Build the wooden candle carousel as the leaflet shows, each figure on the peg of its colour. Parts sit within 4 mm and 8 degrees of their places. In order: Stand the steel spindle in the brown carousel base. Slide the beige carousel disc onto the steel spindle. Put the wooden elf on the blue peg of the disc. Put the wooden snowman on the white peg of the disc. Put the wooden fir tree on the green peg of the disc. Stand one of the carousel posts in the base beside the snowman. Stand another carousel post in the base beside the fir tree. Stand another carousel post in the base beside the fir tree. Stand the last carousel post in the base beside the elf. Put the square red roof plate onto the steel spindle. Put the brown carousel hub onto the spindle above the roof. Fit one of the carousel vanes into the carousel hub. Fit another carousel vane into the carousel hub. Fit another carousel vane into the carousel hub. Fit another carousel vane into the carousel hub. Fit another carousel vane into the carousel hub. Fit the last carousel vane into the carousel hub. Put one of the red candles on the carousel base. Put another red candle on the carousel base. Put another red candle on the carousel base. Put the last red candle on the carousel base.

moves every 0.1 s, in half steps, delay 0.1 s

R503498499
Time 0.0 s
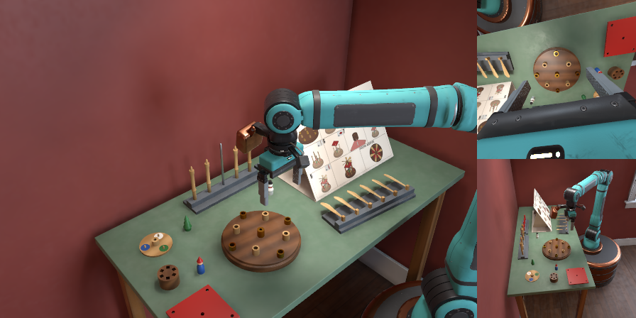C534 R519678474500600500426500432110

R498498506
R493498519
R480498546500508500500
R464498577500516500500
R449498608500536500500
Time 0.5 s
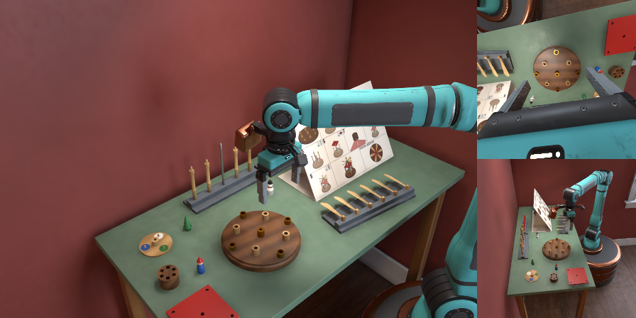C534 R517678476500600500426500433110

R437498631500556500481
R431500644500574500500
R428498651502584501465
R426498655502590501500
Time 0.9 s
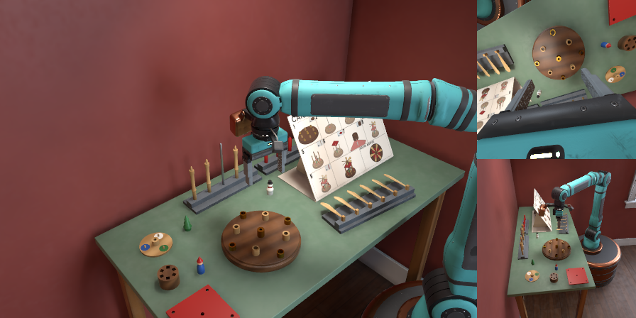C534 R508678494500600499412500453091

R426498655502592501473
R426500655502592501500
R426500655503592499480
R426502655503592499500
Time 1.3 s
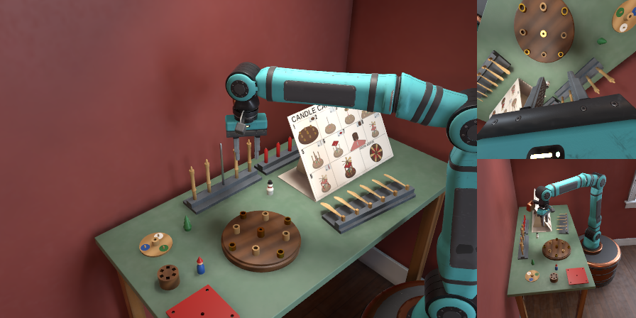C534 R496678518500600499400500500043

R426504655501590498500
R432512646500580500500
R438522633500566500500
R450532606502546501500
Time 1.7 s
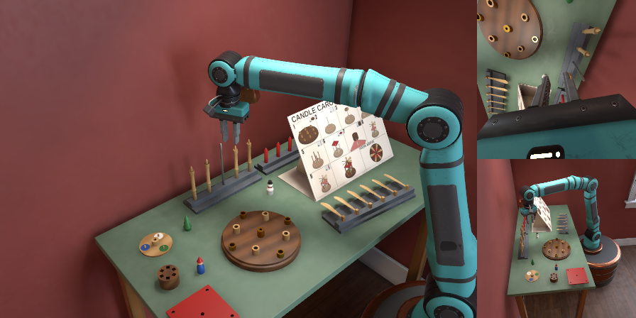C534 R484679542500600500412500547026

R464542577502528501500
R480544546
R492540523
R499526509
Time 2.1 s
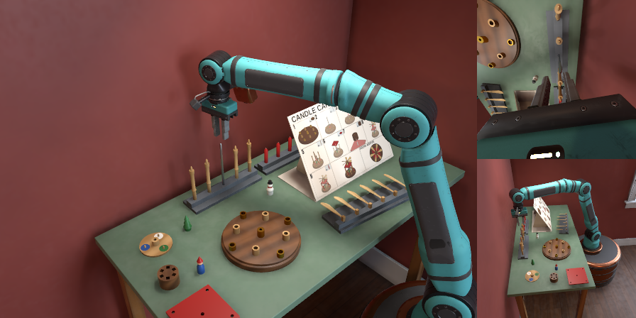C534 R477686557500600500424500565026

hold
hold
hold
R503498499
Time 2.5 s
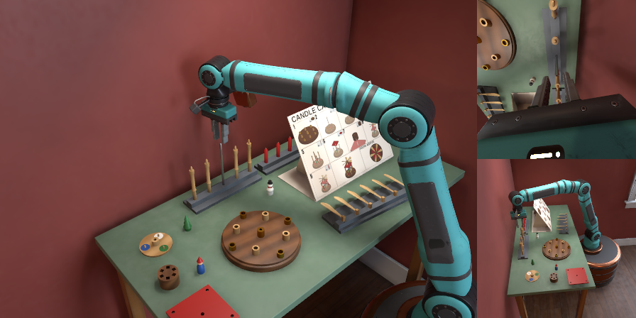C534 R477689558500600500424500565026

hold
hold
hold
R503494499
R506494499
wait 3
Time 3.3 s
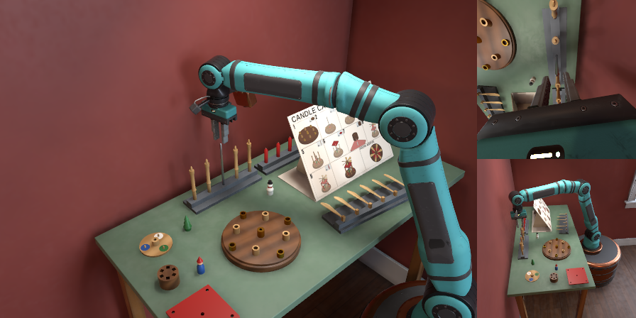C534 R477689558500600500424500565026

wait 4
R500512500
R498528499
R497552501
R498564499
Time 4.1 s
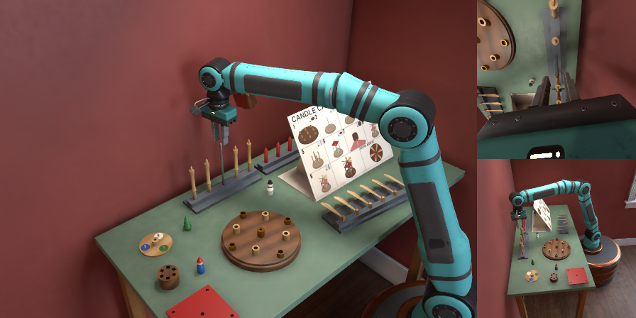C534 R477692558500600500424500565026

R500558500
R503544499
hold
hold
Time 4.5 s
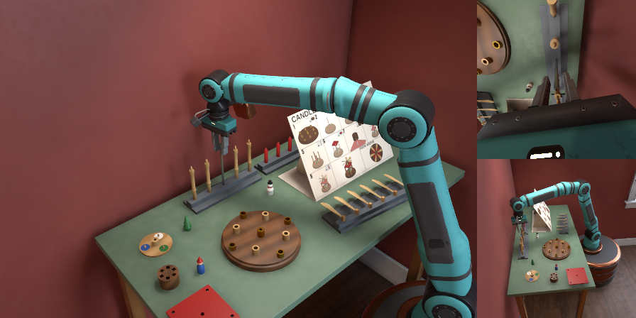C534 R476701558500600500424500565026

hold
R503498499
R503498499500500500474
hold
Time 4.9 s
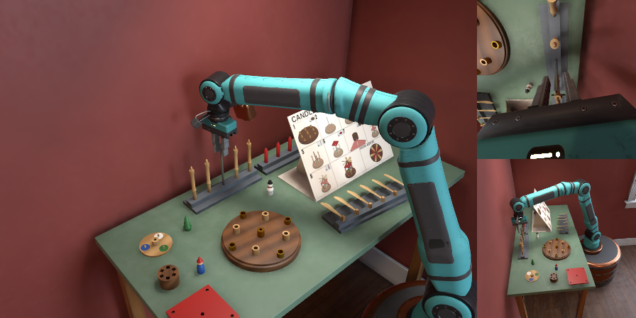C534 R476702558500600500424500565024

hold
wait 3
R503484499
R503470499
R503446499
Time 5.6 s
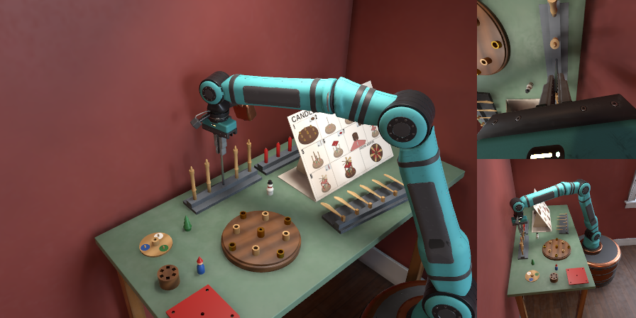C534 R476701558500600500424500565007

R505430496500502500500
R511424479500504500500
R522428455500508500500
R539438418500516500500
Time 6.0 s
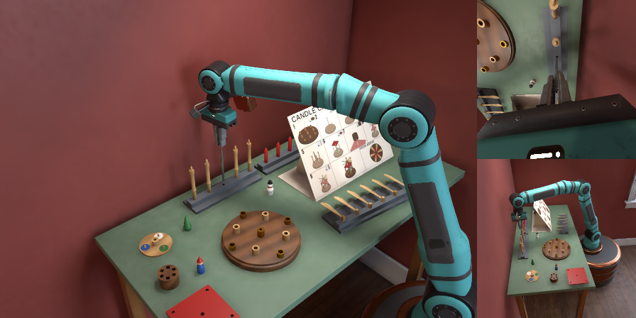C534 R477691557500600500425500566007

R554448387500524500500
R566458364500530500500
R569466352500534500500
R572472349498536499500
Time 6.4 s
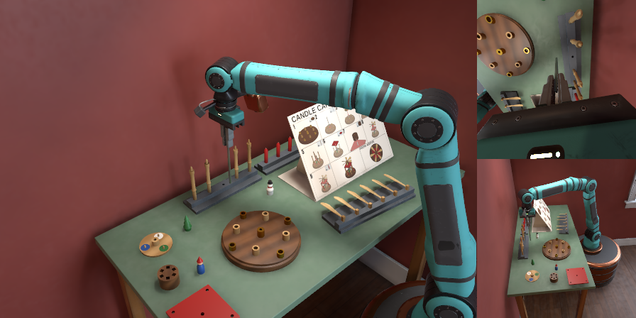C534 R484684539500600501433499575007

R573478347498536499500
R573484347498536499500
R573492350498536499500
R569506364497532501500
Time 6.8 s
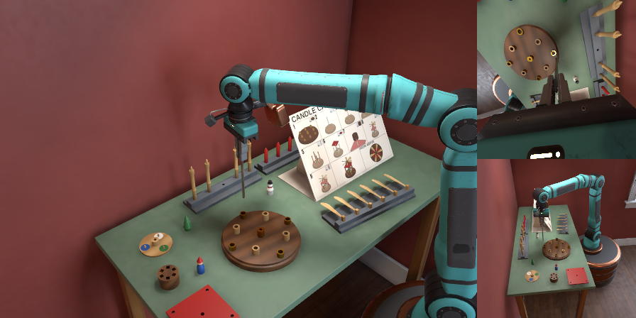C534 R495681515500600501450499586007

R563520381497524501500
R549534410498516499500
R537542436
R521542464500504500500
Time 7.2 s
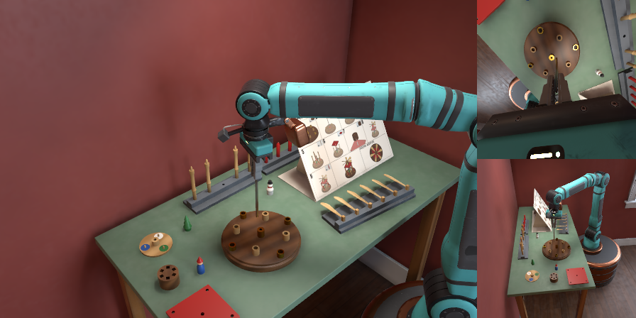C534 R504684497500600500462500592007

R514534483
R506518494
hold
hold
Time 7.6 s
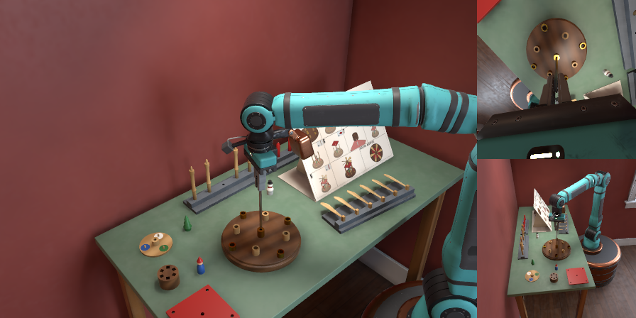C534 R506689494500600500463500593007

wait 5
R503502502
R503506502
R503510502
R503512499
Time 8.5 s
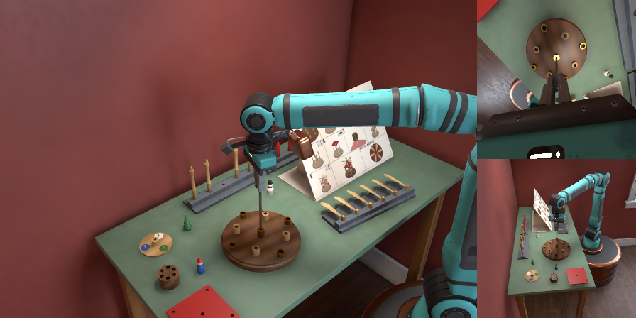C534 R506690494500600500463500593007

R503510499
R503510499
hold
hold
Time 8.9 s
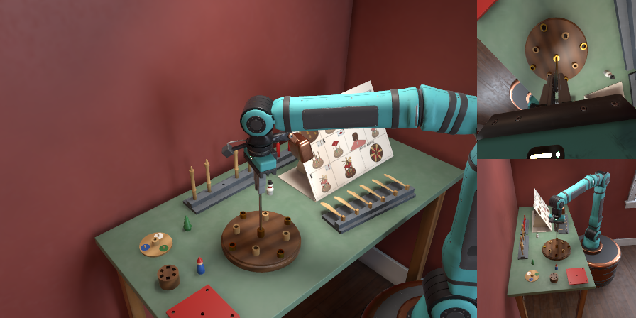C534 R506692494500600500463500593007

hold
hold
R503504499
R503512499
R503520499
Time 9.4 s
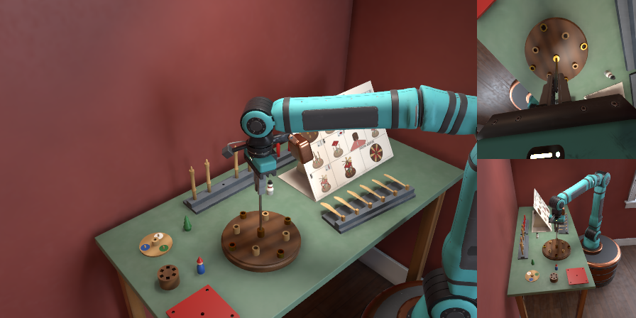C534 R506693494500600500463500593007

R503522499
R503520499
R503514499
hold
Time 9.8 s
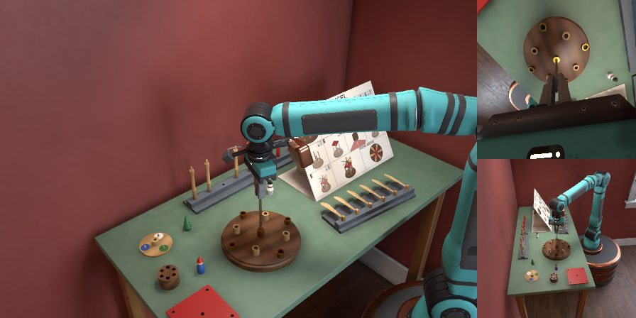C534 R506697494500600500463500593007

hold
hold
R502500501500500500517
hold
hold
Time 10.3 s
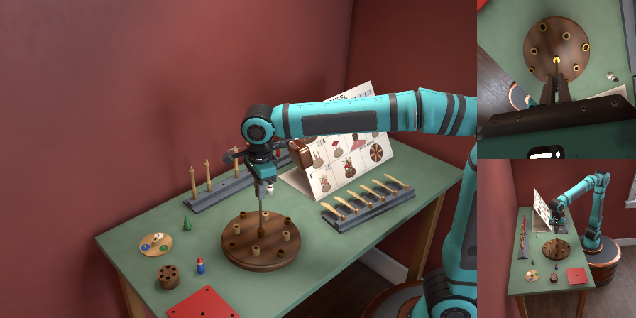C534 R506698494500600500463500593015

hold
R504488500
R504476500
R503452499
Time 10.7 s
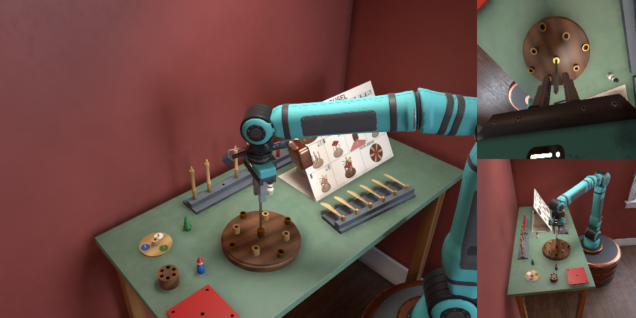C534 R506698494500600500463500593024

R503428499
R496418500
R486422500
R462442499499500502500
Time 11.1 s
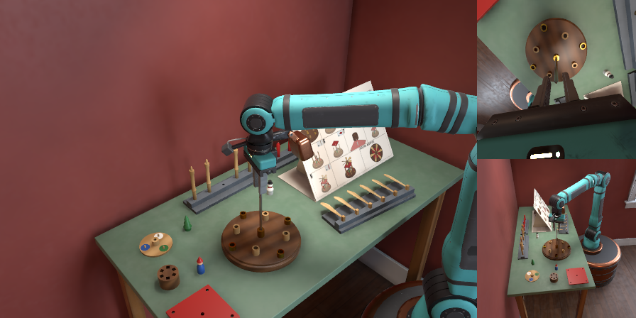C534 R506689494500600500463500593024

R431462500498498503500
R398488499495494508500
R370516499489490517500
R354544498485486524503
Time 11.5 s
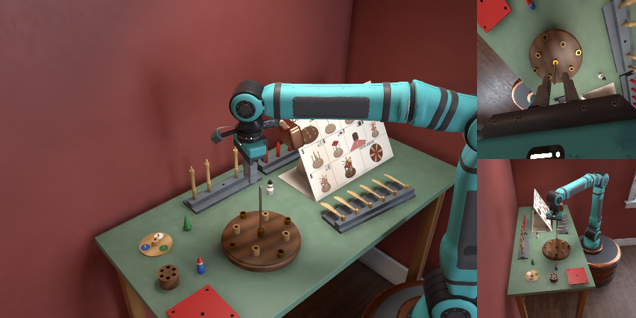C534 R497682494499600499462500592024

R346562498482482529500
R344574499481480533504
R344580499483480534500
R346586498483482534503
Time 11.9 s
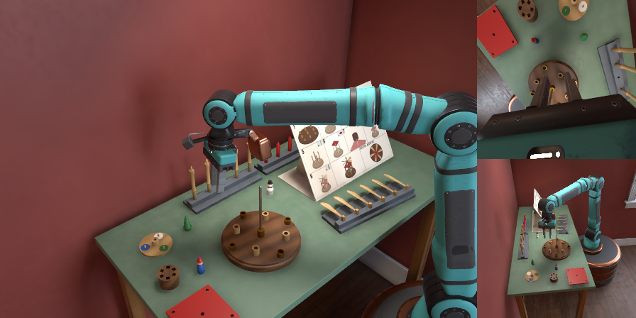C534 R473690494487599490454503589029

R349588498485484533500
R354592498489488528503
R357596500493492519500
R370600502
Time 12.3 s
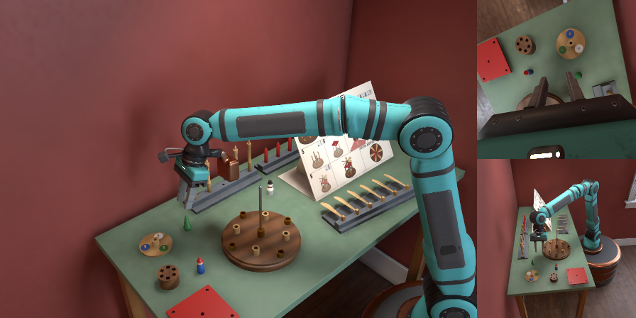C534 R449704494472594480445501583035

R387602501
R419600500
R452592500
R478576500
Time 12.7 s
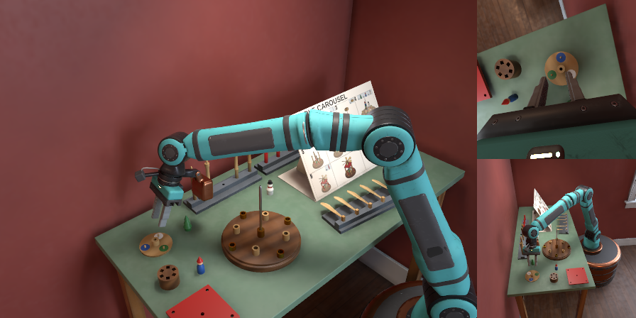C534 R430720494469592478443501582035

R493556500
R500536500
hold
hold
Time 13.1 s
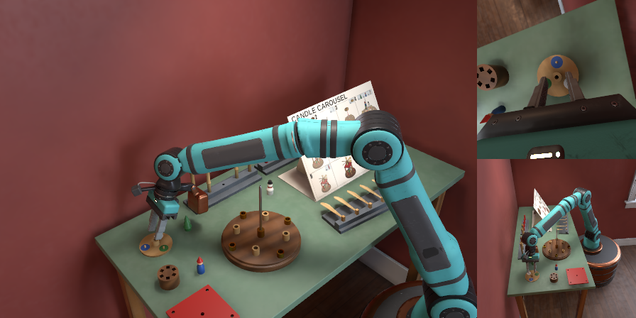C534 R427731494468592478444501583035

hold
hold
R504504498
R504512498
R504524498
